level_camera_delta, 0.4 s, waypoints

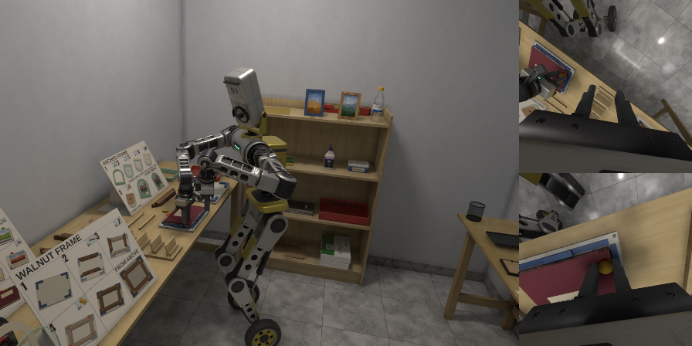R -296 799 1510, 0 100 0, -26 0 -97, 24. L -170 609 1284, -4 97 26, 14 26 -96, 36. Base. Camera 846, 2 34 94, 100 -6 0

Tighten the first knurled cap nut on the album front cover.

R500500500499601499476 L500500500 B500500500
